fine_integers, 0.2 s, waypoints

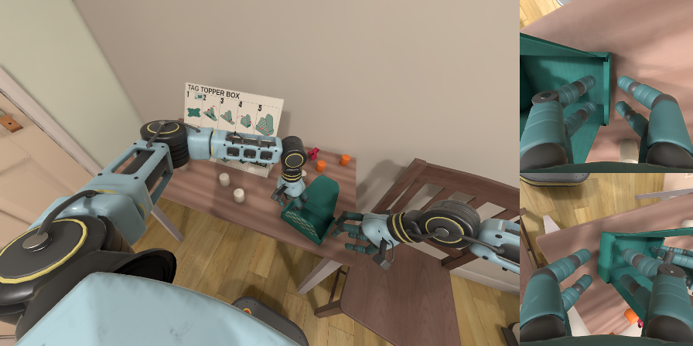R 406 -83 92, 3 50 -87, 5 86 50, 35, tips 19 -26 131, 19 26 131, -19 26 131, -19 -27 131. L 461 94 46, -3 -12 -99, 23 97 -12, 25, tips 19 20 131, 19 -20 131, -19 -20 131, -19 20 131. Base. Head 27 48. Camera 124 36 567, 59 31 -74, 46 -89 0
40557,-8305,9165,920,30170,8091,3545,1864,-2563,13095,1857,2602,13139,-1857,2600,13069,-1857,-2653,13073,46149,9365,4555,-3670,-31010,1843,2456,1856,2040,13089,1857,-2037,13083,-1857,-2012,13083,-1857,2001,13140,0,0,0,4797,8376

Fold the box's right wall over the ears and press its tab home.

40565,-8295,9158,919,30172,8089,3532,1864,-2563,13089,1857,2613,13133,-1857,2612,13063,-1857,-2694,13053,46157,9309,3097,-3681,-31058,1463,1565,1857,1550,13089,1857,-1641,13083,-1857,-1618,13083,-1857,1408,13041,2,-2,0,4797,8376
